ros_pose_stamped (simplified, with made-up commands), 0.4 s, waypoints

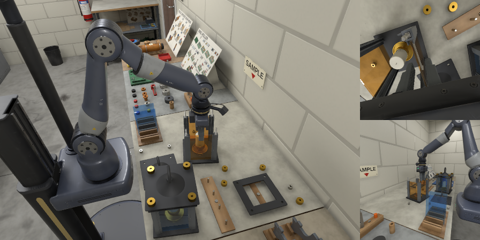R 475 -28 1010, 0 0 -100, -23 -97 0, 24. Base. Camera 257 -685 1652, 16 76 -63, 97 -24 -5
pose: {position: {x: 0.4751, y: -0.0277, z: 1.0103}, orientation: {x: 0.993, y: -0.117, z: -0.001, w: 0.002}}
gripper: {position: 0.0237}
base: {forward: 0.0000, left: 0.0000, turn_left: 0.000}

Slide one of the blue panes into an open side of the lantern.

pose: {position: {x: 0.4487, y: 0.0131, z: 1.0598}, orientation: {x: 0.994, y: -0.112, z: -0.001, w: 0.000}}
base: {forward: 0.0001, left: 0.0000, turn_left: 0.000}
